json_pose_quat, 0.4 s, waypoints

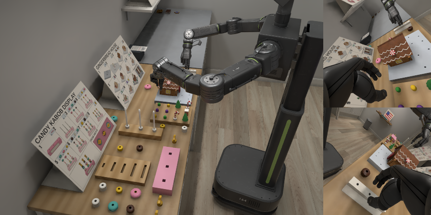R 555 -158 59, -1 0 -100, -22 98 0, 29, tips 13 19 104, 20 60 105, 5 60 105, -8 33 55, -18 32 50. L 559 273 161, 0 0 -100, -64 77 0, 30, tips 12 -18 104, 20 -60 105, 5 -60 105, -8 -34 56, -18 -33 50. Base. Camera 37 1373 969, 33 -71 -62, -91 -41 -1
{"right": {"position": [0.555, -0.158, 0.059], "rotation": [0.003, 0.111, -0.994, -0.001], "gripper": 0.029, "thumb": [0.013, 0.019, 0.104], "index": [0.020, 0.060, 0.105], "middle": [0.005, 0.060, 0.105], "ring": [-0.008, 0.033, 0.055], "little": [-0.018, 0.032, 0.050]}, "left": {"position": [0.559, 0.273, 0.161], "rotation": [0.000, -0.343, 0.939, -0.001], "gripper": 0.030, "thumb": [0.012, -0.018, 0.104], "index": [0.020, -0.060, 0.105], "middle": [0.005, -0.060, 0.105], "ring": [-0.008, -0.034, 0.056], "little": [-0.018, -0.033, 0.050]}, "base": [0.000, 0.000, 0.000]}

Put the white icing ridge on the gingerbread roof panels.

{"right": {"position": [0.557, -0.158, 0.030], "rotation": [-0.002, 0.111, -0.994, 0.003], "gripper": 0.028, "little": [-0.017, 0.032, 0.049]}, "left": {"index": [0.020, -0.061, 0.105]}}
